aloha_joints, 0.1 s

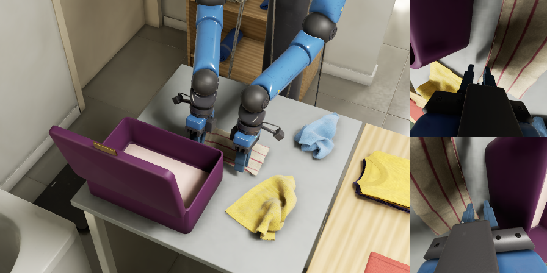R joints -26 20 63 -7 -67 -65, 559 -4 35, 28 2 -96, 96 5 28, 24. L joints -10 10 76 -4 -70 -76, 550 146 34, 28 2 -96, -96 -5 -28, 24. Torso joints 774. Base. Camera 1448 541 1225, -58 -34 -74, -50 87 0
[-0.178, 0.179, 1.323, -0.068, -1.230, -1.325, 0.26, -0.462, 0.343, 1.091, -0.116, -1.175, -1.134, 0.26, 0.774, 0.000, 0.000, 0.000]

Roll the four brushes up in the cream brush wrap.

[-0.177, 0.168, 1.358, -0.067, -1.254, -1.328, 0.26, -0.464, 0.332, 1.127, -0.116, -1.200, -1.135, 0.26, 0.774, 0.000, 0.000, 0.000]
